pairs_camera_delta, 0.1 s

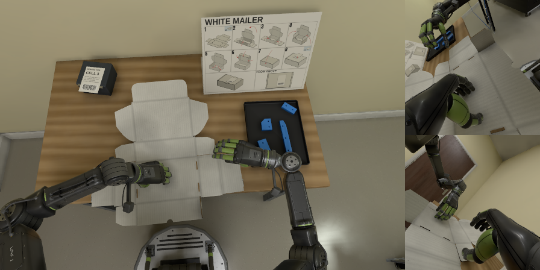R 68 79 887, -74 5 67, -64 -34 -69, 55, tips 15 12 124, 21 82 126, 4 82 125, -12 83 122, -28 84 109. L -172 173 913, -15 38 91, -96 17 -23, 55, tips 15 -12 124, 21 -81 125, 4 -82 125, -13 -83 122, -27 -84 109. Base. Camera 938, 0 -36 -93

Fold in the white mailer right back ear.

R: position x=+2 y=-42 z=+25 rotation rx=+0.9 ry=-0.2 rz=-0.5 grip=+1 thumb thumb_x=+0 thumb_y=+0 thumb_z=+0 index index_x=+0 index_y=+0 index_z=+0 middle middle_x=+0 middle_y=+0 middle_z=+0 little little_x=+0 little_y=+0 little_z=+0 | L: position x=-1 y=+3 z=+6 rotation rx=-0.4 ry=-1.0 rz=+0.3 grip=+5 thumb thumb_x=+0 thumb_y=+0 thumb_z=+0 index index_x=+1 index_y=-10 index_z=+0 middle middle_x=+0 middle_y=+0 middle_z=+0 ring ring_x=+0 ring_y=-1 ring_z=+0 | base forward=+0 left=+0 turn_left=+0.0
